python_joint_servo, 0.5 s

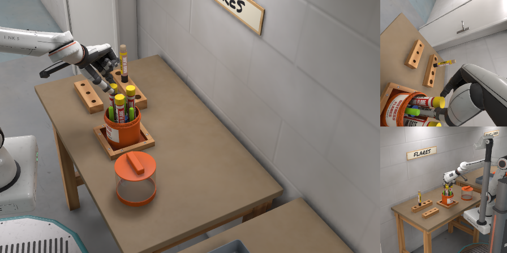R joints -21 -25 138 -130 -33 86, 458 213 230, 53 -8 -84, 14 99 -1, 16, tips 21 38 177, 22 90 179, 9 62 97, -14 59 87, -30 57 78. Torso joints 421. Camera 409 -1142 1192, 18 74 -65, 98 -20 5
arm.servo_j([-0.361, -0.438, 2.411, -2.274, -0.584, 1.503])
arm.gripper.move(0.016)
arm.move_thumb(0.021, 0.038, 0.177)
arm.move_index(0.022, 0.090, 0.179)
arm.move_middle(0.009, 0.062, 0.097)
arm.move_ring(-0.014, 0.059, 0.087)
arm.move_little(-0.030, 0.057, 0.078)
torso.move(0.421)

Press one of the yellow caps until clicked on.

arm.servo_j([-0.360, -0.438, 2.405, -2.279, -0.590, 1.512])
arm.gripper.move(0.032)
arm.move_thumb(0.021, 0.029, 0.176)
arm.move_index(0.021, 0.102, 0.178)
arm.move_middle(0.010, 0.062, 0.100)
arm.move_ring(-0.014, 0.057, 0.090)
arm.move_little(-0.030, 0.056, 0.080)
